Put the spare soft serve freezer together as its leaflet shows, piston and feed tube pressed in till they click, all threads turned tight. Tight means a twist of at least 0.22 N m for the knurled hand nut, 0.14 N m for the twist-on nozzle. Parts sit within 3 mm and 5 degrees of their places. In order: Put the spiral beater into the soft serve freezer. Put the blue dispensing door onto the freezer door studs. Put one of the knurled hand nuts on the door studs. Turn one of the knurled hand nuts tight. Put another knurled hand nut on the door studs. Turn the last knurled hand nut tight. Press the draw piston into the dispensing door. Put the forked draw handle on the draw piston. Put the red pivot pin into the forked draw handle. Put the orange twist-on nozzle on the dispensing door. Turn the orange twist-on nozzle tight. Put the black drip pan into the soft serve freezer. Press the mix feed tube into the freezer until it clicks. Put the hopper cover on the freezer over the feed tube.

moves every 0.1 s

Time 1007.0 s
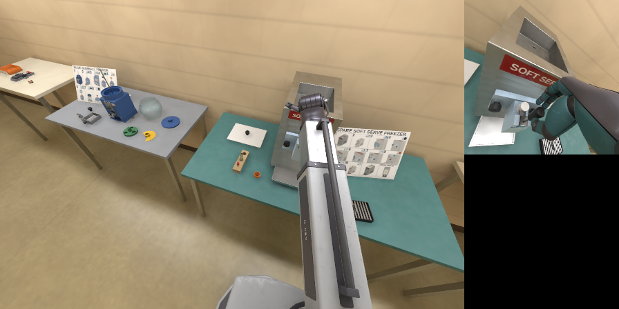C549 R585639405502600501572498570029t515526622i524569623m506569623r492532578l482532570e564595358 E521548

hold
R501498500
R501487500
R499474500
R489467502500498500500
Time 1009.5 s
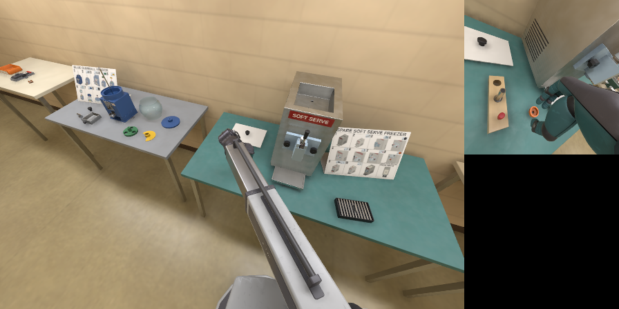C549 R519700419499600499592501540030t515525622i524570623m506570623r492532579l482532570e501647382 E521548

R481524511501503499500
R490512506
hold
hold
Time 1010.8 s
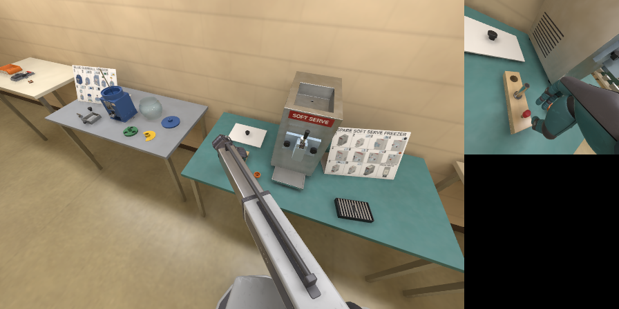C549 R511718427500600500593500537024t515529622i524568623m506568623r492531578l482532570e494660390 E521548

R500529509t500498500i500499500m500501500l500500501
R500522504i500500501m500501500
R501512500
R501504500
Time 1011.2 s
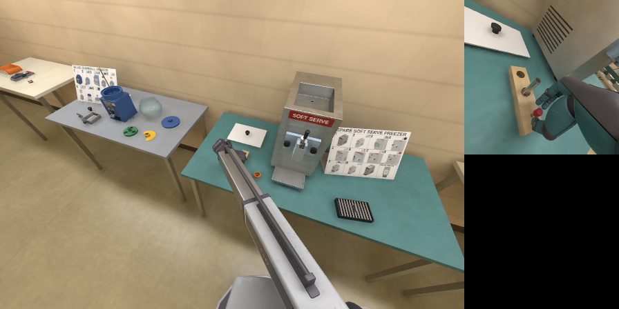C549 R510726429500600500593500537026t515528621i524568624m506568622r492532578l482532570e494668392 E521548

hold
Ri500500499
Rt500501500i500493499m500499500
Rt500504500i500490498m500496500
hold
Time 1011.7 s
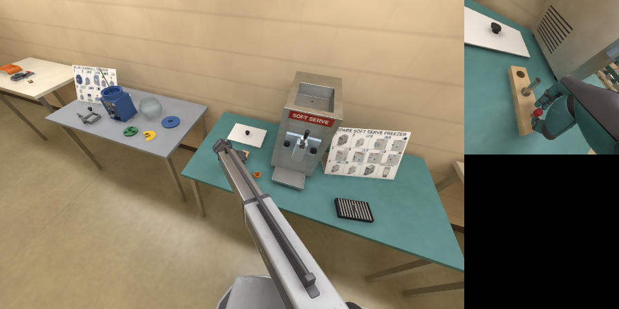C549 R510726429500600500593500537019t515530621i524560622m506566622r492532578l482532570e494669392 E521548

Rt500503500i500497499m500496500
Rt500503500i500501500m500496500
Rt500503501m500496501
Rt500504500i500506501m500496500
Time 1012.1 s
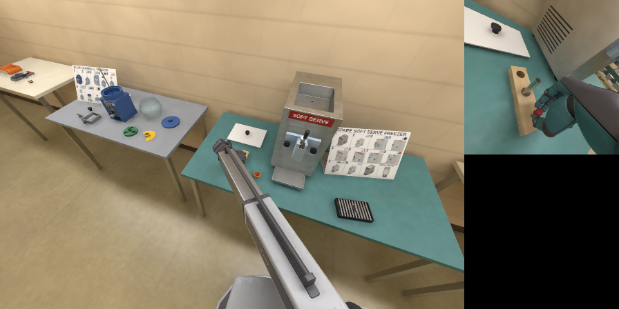C549 R510726429500600500593500537013t515533622i524560622m506562623r492532578l482532570e494669392 E521548

Rt500504500m500495500
Rt500505500m500495500
Rt500503499i499500500m500499499
Rt500508497i499497500m500497498r500499497l501500498
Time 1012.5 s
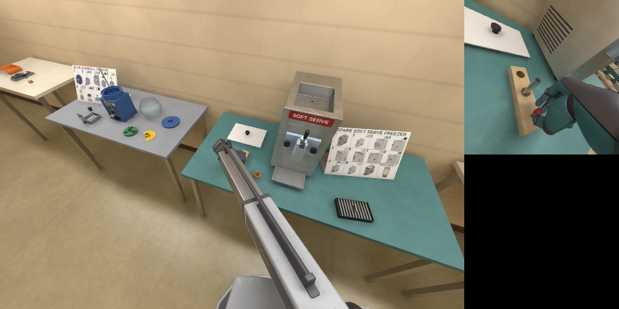C549 R510726429500600500593500537012t516535623i523565623m506559624r492532578l482532570e494668392 E521548

Rt501513494i499494499m500493496r500499496l502499496
Ri500494499m500492496r500499496
Rt500512495i500494498m499490495r500499496l502499496
Rt499509497i500496499m499491497r500499496l501499496
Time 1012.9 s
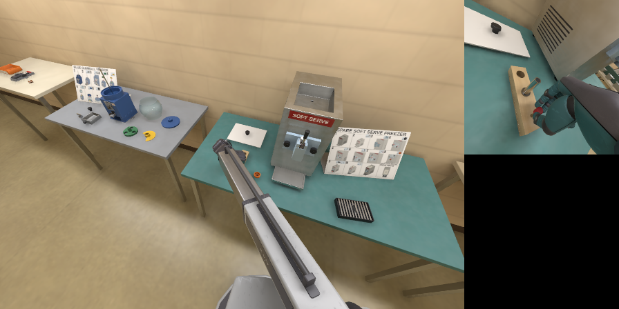C549 R510726429500600500593500537007t516538621i523560622m506559622r492530574l483531565e494669392 E521548

Rt499508497i499498499m500492497r500499496l501499496
Rr500499496l501500496
R501497500t499509497r500499496l501500497
R501488500i500498500r500499496l501500498
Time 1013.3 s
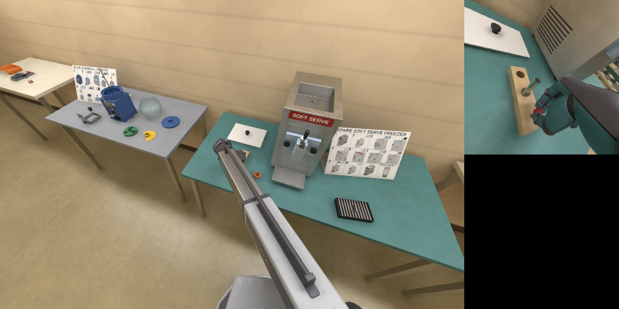C549 R510725429500600500593500537008t516537621i523561622m506559623r492529569l484530560e494668392 E521548

R501476500r500499496l500500498
R503468498499500501500
R508466494499501502500r500500496l500501499
R519467486499503504500
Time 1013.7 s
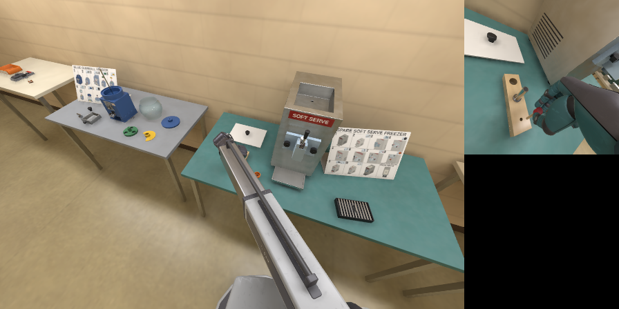C549 R512712427498600500593502536008t516537621i523561622m507559623r492528566l483530558e495657391 E521548

R530471477498505506500
R535473472497506509500
R537474470497507510500t499511496i499497499r499500498l501500500
R537473470498507511500t499513495m499491496
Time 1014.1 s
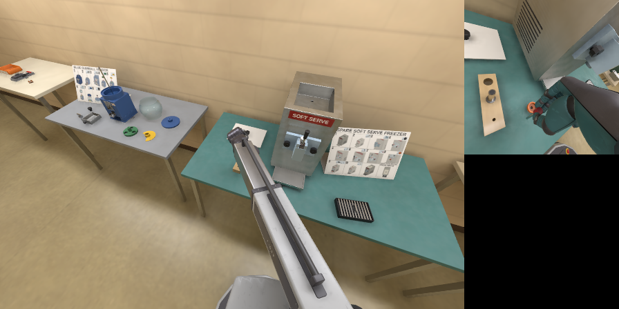C549 R526701415485599497595515527008t516537621i523560622m507559623r492528565l483531557e512644383 E521548

R537472470498507512500t500514495i499496499m499490496
R536470471499507513500
R536468472500507514500t499513495
R535465473500507515500m500490495
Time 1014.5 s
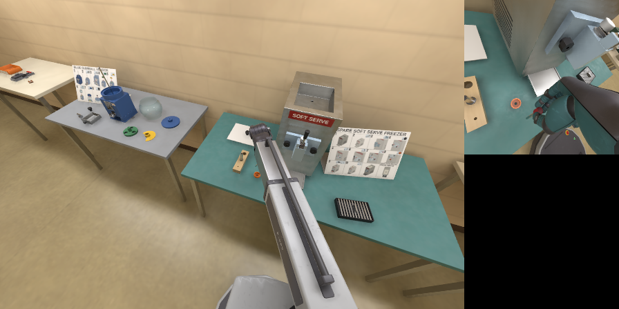C549 R540687403466594500592534517007t516538621i523561622m506559623r492528565l483530557e532631371 E521548

R533463475501507515500
R531462477502506515500
R530461477503506516500
R530460479504505517500
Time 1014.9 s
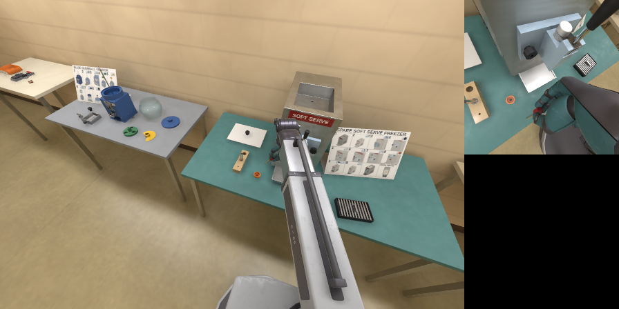C549 R552671393445583507584554511007t516538621i523561622m507559623r492528565l483530557e553617360 E521548

R529458480505504517500
R528458482506504516500
R528457484507504516500
R528457485508503516500
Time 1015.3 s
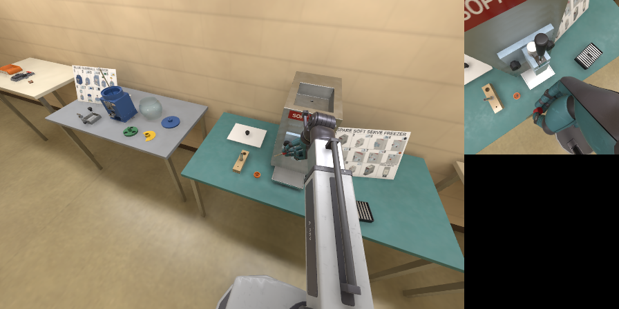C549 R563652386428567518570571512007t516538621i523561622m507559623r492528565l483530557e572605348 E521548

R529457486508502516500
R530457488509501516500
R532459490510501516500
R535462493510501516500
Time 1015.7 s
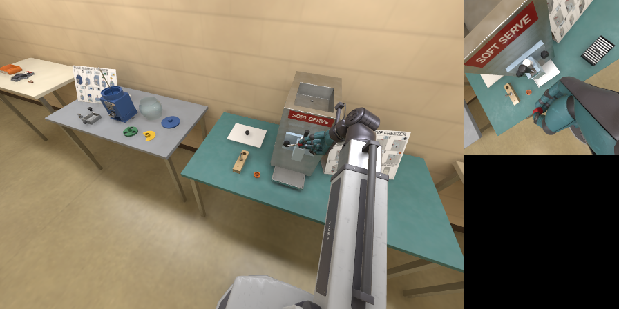C549 R575633382416546528552582521007t516538621i523561622m507559623r492528565l483530557e590595337 E521548

R539465496510501516500
R545475501509501517500
R550487506507501517500
R550506512503501516500
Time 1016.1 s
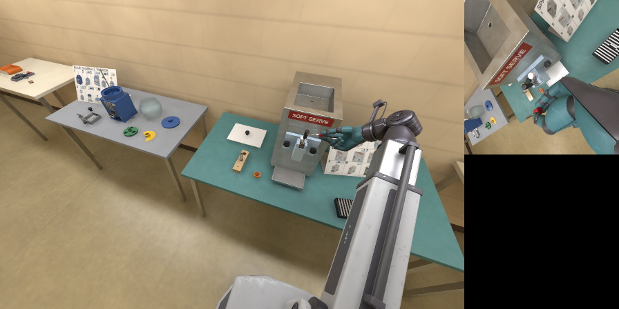C549 R593624383408522533532590531007t516538621i523561622m507559623r492528565l483530557e612594334 E521548

R545523515500501515500
R538536516498502513500t498510496i500497499
R531543516496502511500t497507497i500498499m499491496
R523547515494501508500t498509497
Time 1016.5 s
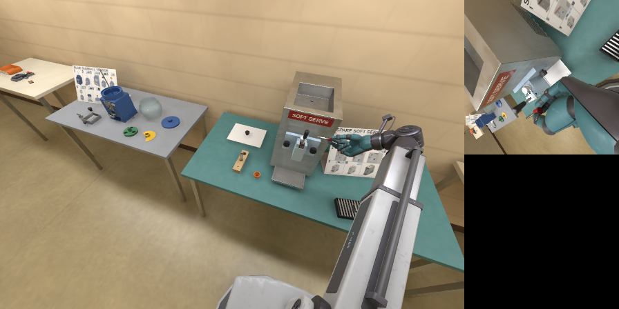C549 R606636388406507534517595528008t516537621i523561622m506559623r492528565l483530557e632609341 E521548

R519550513494501507500t498512495i500497499m499490495
R514551511493501507500t499514494m500489495
R509549510493501506500
R496535510495500503500t499513495
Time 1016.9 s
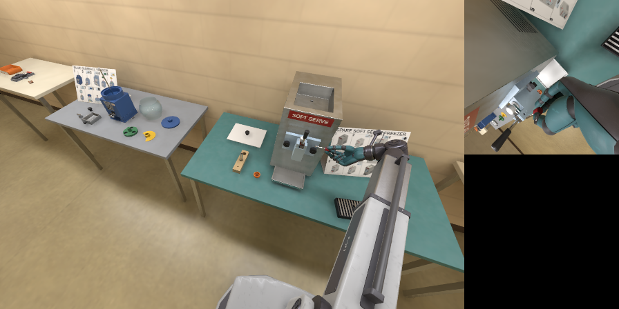C549 R613657393406500534507598518007t516537621i524560622m507559623r492528565l483530557e640629349 E521548

R485518509497500501500
R487507506
R496502502t499508497i499499500m499491496
hold
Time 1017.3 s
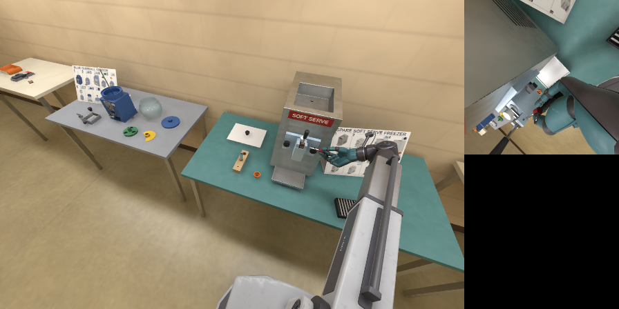C549 R608662396406500534506599516008t516537621i524561622m507559623r492528565l483530557e637633351 E521548

hold
hold
hold
hold
R496499502500502499500
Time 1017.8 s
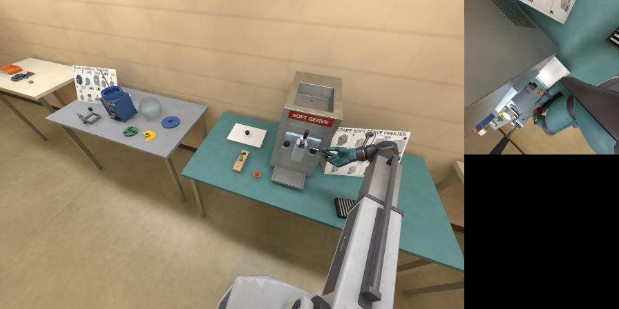C549 R608662396406500534506599516008t516537621i523561622m507559623r492528565l483530557e637633351 E521548

R492498503500503499500
R491499503
R494500503500501500500
R495500503
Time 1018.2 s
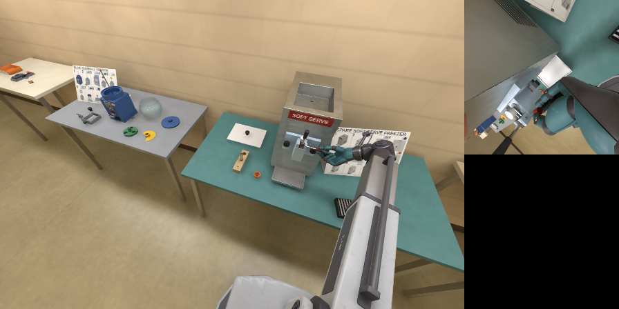C549 R605661397407501537507598516008t516537621i523561622m507559623r492528565l483530557e633632351 E521548

R496500502
R497500502
R499500501
hold
hold
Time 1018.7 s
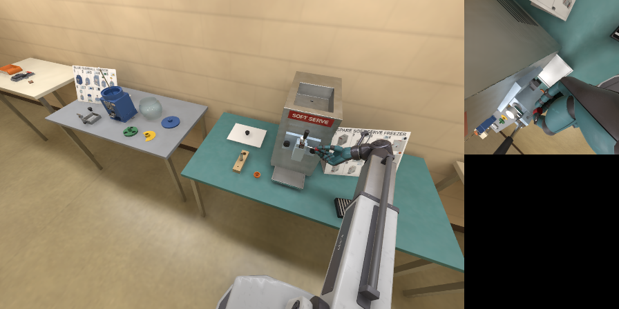C549 R604661398407501537507598516008t516537621i523561622m507559623r492528565l483530557e632632351 E521548

R499500502500499500500
R497500504500497500500
R496500504
R496500502
